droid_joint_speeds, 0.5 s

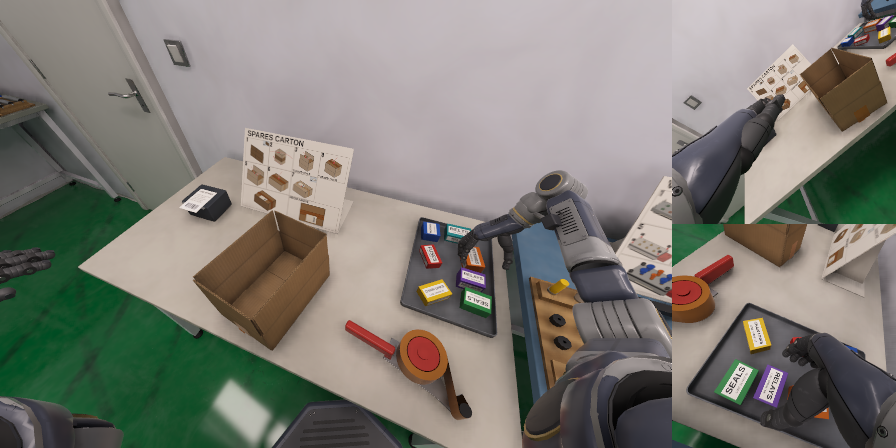R joints 57 66 -57 48 77 -106 -69, 461 -428 878, -38 -5 -93, 43 87 -23, 85, tips 16 -3 124, 21 97 126, 4 97 125, -13 97 121, -27 97 106. L joints 102 58 -32 88 99 -114 -52, 279 501 1062, 21 -15 -97, -79 55 -26, 30, tips 56 -104 74, 27 -144 97, 4 -153 102, -18 -145 97, -40 -123 85. Torso joints 566. Base. Head -3 47. Camera 112 -4 1427, 68 -4 -73, -5 -100 0

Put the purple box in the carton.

[-0.06, -0.17, -0.04, -0.23, -0.12, 0.23, -0.27, 0.12, 0.000, 0.000, 0.000, 0.000, 0.000, 0.000, 0.000, 0.000, 0.000, 0.000, 0.000, 0.000, 0.000, 0.000, 0.000, 0.00, 0.00, 0.00, 0.00, 0.00, 0.00, 0.00, 0.69, 0.000, 0.000, 0.000, 0.000, 0.000, 0.000, 0.000, 0.000, 0.000, 0.000, 0.000, 0.000, 0.000, 0.000, 0.000, 0.000, 0.000, 0.000, 0.000, 0.00, 0.00]
